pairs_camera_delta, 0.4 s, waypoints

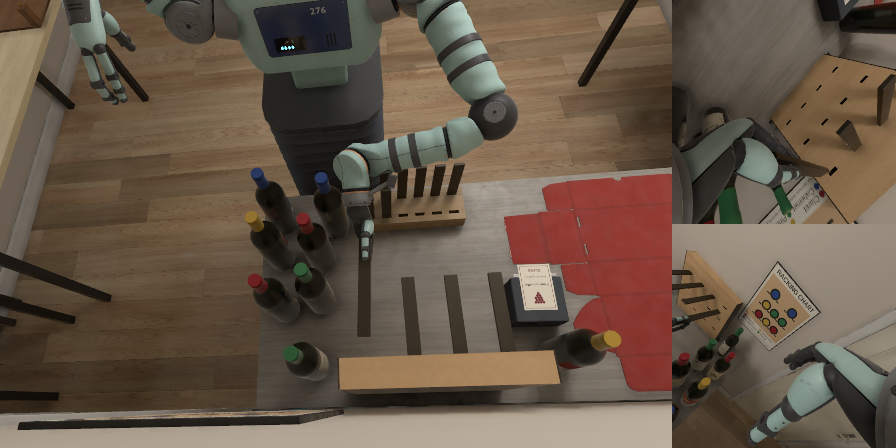R -318 -231 636, 12 39 91, 2 92 -39, 81, tips 13 -10 103, 18 89 104, 3 90 105. L 62 72 874, -2 82 -58, -15 -57 -81, 5, tips 12 -28 105, 17 -44 106, 3 -47 105. Base. Camera 1140, -12 -39 -91

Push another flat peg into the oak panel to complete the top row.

R: position x=+0 y=+0 z=+0 rotation rx=+0.0 ry=-0.1 rz=+0.0 | L: position x=-2 y=+30 z=-12 rotation rx=-2.5 ry=+0.7 rz=+0.6 grip=-5 thumb thumb_x=+2 thumb_y=-9 thumb_z=-1 index index_x=+1 index_y=+1 index_z=-1 middle middle_x=+1 middle_y=+1 middle_z=+0 | base forward=+0 left=+0 turn_left=+0.0
